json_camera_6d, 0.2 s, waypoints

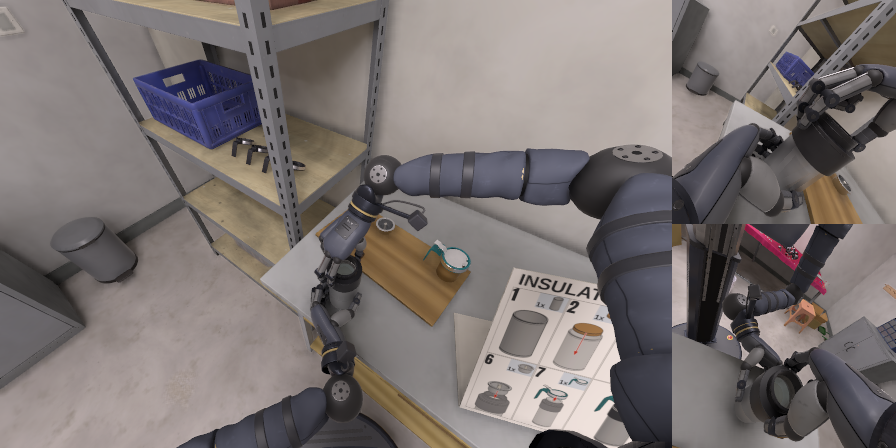R 18 100 562, 0 67 74, -76 48 -43, 69, tips 15 5 125, 23 90 126, 5 89 125, -10 43 56, -22 42 51. L 16 160 618, 49 -51 71, 87 37 -33, 63, tips 15 -9 124, 21 -86 125, 4 -87 125, -13 -86 122, -28 -82 109. Camera 616, 0 -67 -74
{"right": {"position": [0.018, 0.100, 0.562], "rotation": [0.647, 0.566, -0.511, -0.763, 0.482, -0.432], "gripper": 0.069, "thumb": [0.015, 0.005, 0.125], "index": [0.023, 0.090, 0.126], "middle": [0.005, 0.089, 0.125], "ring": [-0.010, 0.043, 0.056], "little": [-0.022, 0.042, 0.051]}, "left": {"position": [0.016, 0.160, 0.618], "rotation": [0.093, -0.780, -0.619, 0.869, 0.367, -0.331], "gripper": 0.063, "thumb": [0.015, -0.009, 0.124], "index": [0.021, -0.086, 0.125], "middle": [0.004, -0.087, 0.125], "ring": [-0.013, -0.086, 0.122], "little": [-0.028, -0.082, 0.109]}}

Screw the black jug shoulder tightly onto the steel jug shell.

{"right": {"position": [0.018, 0.100, 0.562], "rotation": [0.388, 0.684, -0.618, -0.922, 0.289, -0.258], "gripper": 0.055, "thumb": [0.019, 0.053, 0.114], "index": [0.022, 0.066, 0.124], "middle": [0.005, 0.067, 0.120], "ring": [-0.010, 0.043, 0.055], "little": [-0.022, 0.042, 0.051]}, "left": {"position": [0.018, 0.160, 0.619], "rotation": [0.079, -0.786, -0.614, 0.909, 0.309, -0.279], "gripper": 0.048, "thumb": [0.017, -0.056, 0.110], "index": [0.020, -0.060, 0.121], "middle": [0.004, -0.071, 0.122], "ring": [-0.012, -0.078, 0.121], "little": [-0.027, -0.083, 0.109]}}
